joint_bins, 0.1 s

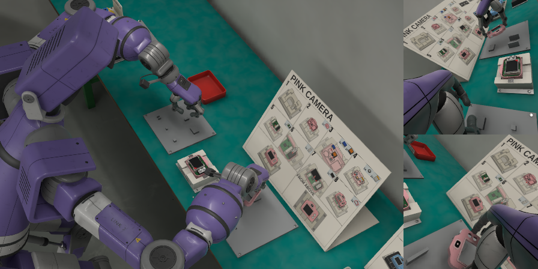R joints 102 72 -72 105 82 -54 4, 542 -287 79, 0 1 -100, 88 48 0, 45, tips 15 6 125, 15 88 126, 6 44 63, -10 42 56. L joints 118 43 -88 114 70 -57 28, 512 37 93, 0 0 -100, -68 74 0, 9, tips 18 -30 106, 18 -65 108, 6 -43 74, -10 -40 66. Torso joints 342. Base. Camera -7 -1058 1437, 30 57 -76, 89 -46 0

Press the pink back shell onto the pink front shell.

127 128 128 137 112 123 156 78 128 128 128 128 128 128 128 128 128 128 128 128 128 128 128 128 128 128 128 24 128 128 128 128 128 128 128 128 128 128 128 128 128 128 128 128
